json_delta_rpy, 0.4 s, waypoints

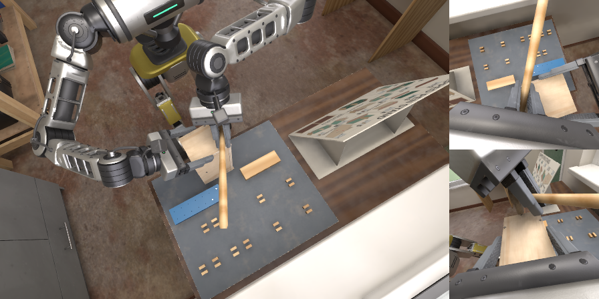R 447 -119 250, 5 88 -47, 100 -5 1, 87. L 488 -69 276, 42 -18 -89, -54 -84 -9, 13. Base. Camera 686 -160 806, -32 15 -94, 56 83 -6

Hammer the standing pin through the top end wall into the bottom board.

{"right": {"position": {"x": 0.5, "y": 0.6, "z": -0.7}, "rotation": {"roll": -0.8, "pitch": 0.7, "yaw": 0.2}, "grip": 0.72}, "left": {"position": {"x": 0.4, "y": 0.1, "z": -31.4}, "rotation": {"roll": 0.4, "pitch": -0.1, "yaw": 0.2}, "grip": 0.00}, "base": {"forward": 0.3, "left": 0.1, "turn_left": 0.0}}
